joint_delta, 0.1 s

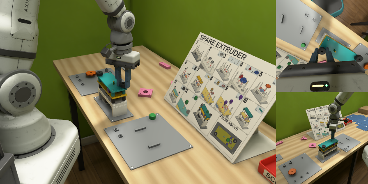R joints 34 14 131 0 34 164, 372 -213 124, 0 0 -100, 31 95 0, 25. Torso joints 489. Base. Camera -485 -404 568, 87 14 -48, 16 -99 0

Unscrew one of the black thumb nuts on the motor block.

R502499501502501235495
